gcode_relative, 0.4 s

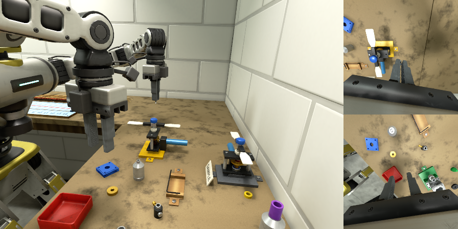R 393 -188 1021, 0 0 -100, 91 -41 0, 32. L 456 178 1028, 1 0 -100, 29 96 0, 5. Base. Camera 553 -536 1210, -5 94 -33, 100 6 3

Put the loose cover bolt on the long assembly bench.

T2 G91 G1 X-2.0 Y15.1 Z-1.0 A1.0 B0.6 C-36.0 S0.1
